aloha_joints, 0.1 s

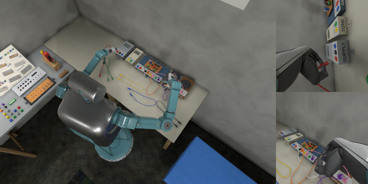R joints 40 57 -11 97 79 -75 25, 521 -347 264, -1 50 -87, 100 1 0, 10, tips 18 29 107, 18 65 108, 7 44 74. L joints 42 17 -19 79 14 -49 -41, 691 265 150, 58 44 -68, -69 71 -13, 0, tips 19 -36 106, 19 -56 108, 7 -45 63. Torso joints 375. Base. Camera -206 -509 1527, 38 22 -90, 44 -90 -3
[0.729, 0.291, -0.325, 1.373, 0.236, -0.848, -0.722, 0.00, 0.019, -0.036, 0.106, 0.019, -0.056, 0.108, 0.007, -0.045, 0.063, 0.690, 0.991, -0.187, 1.690, 1.370, -1.317, 0.433, 0.10, 0.018, 0.029, 0.107, 0.018, 0.065, 0.108, 0.007, 0.044, 0.074, 0.375, 0.000, 0.000, 0.000]

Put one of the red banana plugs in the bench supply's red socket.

[0.830, 0.214, -0.379, 1.121, 0.088, -0.619, -0.746, 0.00, 0.020, -0.051, 0.098, 0.022, -0.042, 0.099, 0.007, -0.045, 0.063, 0.689, 0.991, -0.186, 1.689, 1.371, -1.317, 0.433, 0.10, 0.018, 0.030, 0.107, 0.017, 0.065, 0.108, 0.007, 0.044, 0.074, 0.375, 0.000, 0.000, 0.000]
